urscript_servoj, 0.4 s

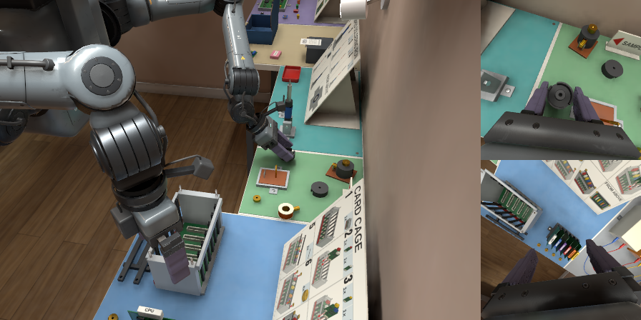R joints -14 131 19 115 -70 34 -96, 415 -402 330, 4 0 -100, 76 -65 3, 94. L joints 92 38 -126 110 -42 -51 -22, 545 214 44, 67 9 -73, 13 -99 -1, 49. Torso joints 580. Base. Camera 626 -726 825, -18 73 -66, 98 21 -3
servoj([-0.2441, 2.2808, 0.3324, 1.9992, -1.2175, 0.5948, -1.6736]) # right
rq_move(0) # right
servoj([1.6015, 0.6675, -2.1986, 1.9282, -0.7310, -0.8948, -0.3839]) # left
rq_move(123) # left
set_torso([0.580])
set_base([0.000, 0.000, 0.0000])

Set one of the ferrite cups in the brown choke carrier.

servoj([-0.2491, 2.2778, 0.3312, 2.0026, -1.2131, 0.5874, -1.6699]) # right
servoj([1.6282, 0.8073, -2.1550, 2.0315, -0.5320, -0.7879, -0.8276]) # left
rq_move(133) # left
set_torso([0.583])
